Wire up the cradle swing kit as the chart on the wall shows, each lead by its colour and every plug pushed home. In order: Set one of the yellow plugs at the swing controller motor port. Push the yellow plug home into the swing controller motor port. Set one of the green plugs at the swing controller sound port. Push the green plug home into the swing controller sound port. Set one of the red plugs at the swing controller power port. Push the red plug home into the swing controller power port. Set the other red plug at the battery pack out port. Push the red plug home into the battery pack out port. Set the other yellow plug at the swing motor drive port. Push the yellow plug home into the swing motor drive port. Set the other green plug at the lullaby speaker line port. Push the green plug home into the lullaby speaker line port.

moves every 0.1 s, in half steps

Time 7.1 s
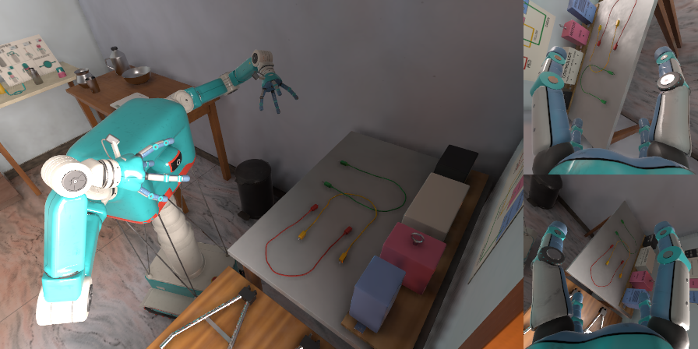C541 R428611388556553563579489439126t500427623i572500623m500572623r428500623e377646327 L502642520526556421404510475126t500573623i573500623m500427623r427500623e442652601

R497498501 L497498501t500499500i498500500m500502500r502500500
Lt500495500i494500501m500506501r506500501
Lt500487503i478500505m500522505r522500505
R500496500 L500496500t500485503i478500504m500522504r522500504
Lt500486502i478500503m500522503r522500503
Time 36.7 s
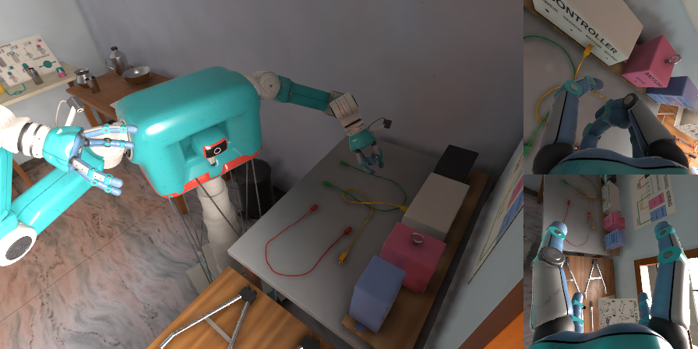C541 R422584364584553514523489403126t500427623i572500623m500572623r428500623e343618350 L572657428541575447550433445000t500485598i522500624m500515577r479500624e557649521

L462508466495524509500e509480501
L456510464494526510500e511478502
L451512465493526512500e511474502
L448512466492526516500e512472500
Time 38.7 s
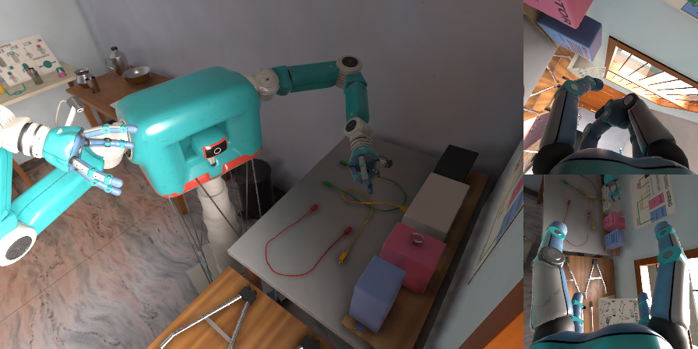C541 R422584364583553514523489403126t500427623i572500623m500572623r428500623e343618350 L559644396494516401594468489000t500485598i522500624m500515577r479500624e566616519

L579458466479454527500e506500471
L584470474486452527500e505502468
L585480479491450527500
L584496488498450527500
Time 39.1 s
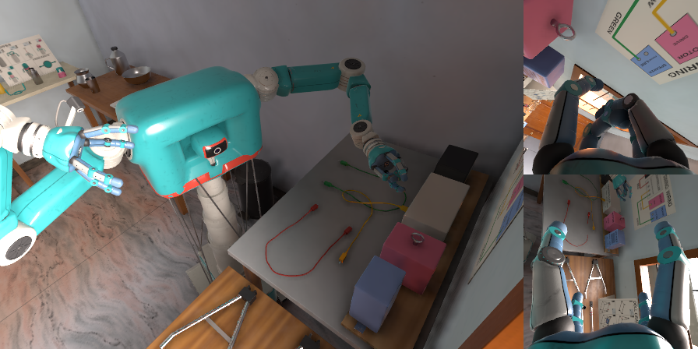C541 R422584364584553514523489403126t500427623i572500623m500572623r428500623e343618350 L578639391527508404596487526000t500485599i522500624m500515576r479500624e567616513

L581512498506450525500e504498467
L579526508512448526500
L572540520518448528500
L565550532525450529500
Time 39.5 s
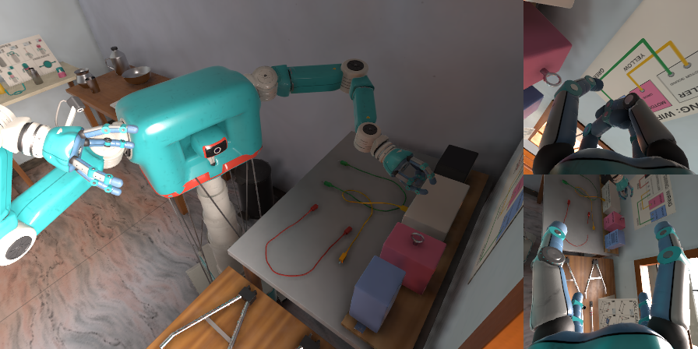C541 R422584364584553514523489403126t500427623i572500623m500572623r428500623e343618350 L596646394558526423580500560000t500485600i522500624m500515576r479500624e568615506

L559560545528450531500
L551566559531450533500
L544570574532450536500
L538568588531448538500e501484491
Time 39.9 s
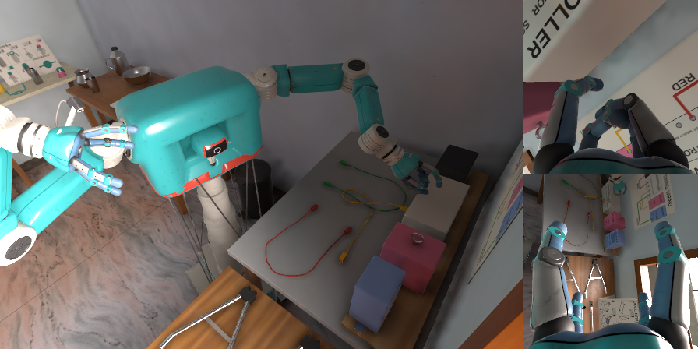C541 R422584364584553514523489403126t500427623i572500623m500572623r428500623e343618350 L607662408570556456552500585000t500485598i522500624m500515576r479500624e568613502

L530564598530446539500e501478491
L522556607530446539500e500480496
Re500500500 L512548612528446538500e500482500
L503542614525444536500e499484502
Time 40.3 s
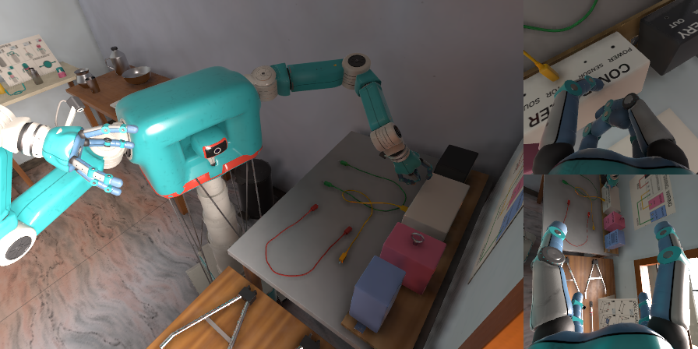C541 R422584364584553514523488403126t500427623i572500623m500572623r428500623e343618350 L611675433560580498515491598000t500485599i522500624m500515576r479500624e568608501

L493532608523444535500e499486502
L485522601520444536500e498482503
L480514595518448532500e499484506
L473506587516450531500e499490509
